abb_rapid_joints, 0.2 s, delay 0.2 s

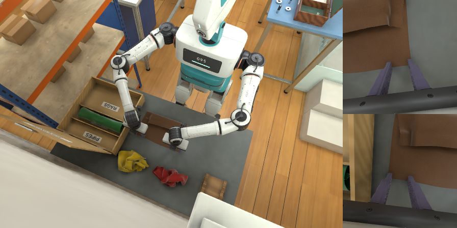R joints 82 31 -90 76 -96 84 -139, 547 -190 822, 0 0 -100, -6 100 0, 41. L joints 87 11 -99 68 -90 80 -118, 534 44 822, 0 0 -100, -7 100 0, 42. Torso joints 328. Base. Camera 798 171 1983, -36 -20 -91, -44 90 -2
T_ROB_R: MoveAbsJ [82.1,31.5,-90.5,76.1,-95.5,84.1,-138.6], vmax, fine, tool0;
T_ROB_R: g_MoveTo 41.5;
T_ROB_L: MoveAbsJ [86.7,11.0,-98.5,68.2,-89.8,80.5,-118.4], vmax, fine, tool0;
T_ROB_L: g_MoveTo 42.1;
Set_torso [327.7];
Set_base [0.0,0.0,0.0];

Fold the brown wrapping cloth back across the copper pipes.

T_ROB_R: MoveAbsJ [81.4,31.3,-90.7,75.7,-96.0,83.3,-138.8], vmax, fine, tool0;
T_ROB_L: MoveAbsJ [86.0,10.8,-98.8,67.8,-90.2,79.8,-118.5], vmax, fine, tool0;
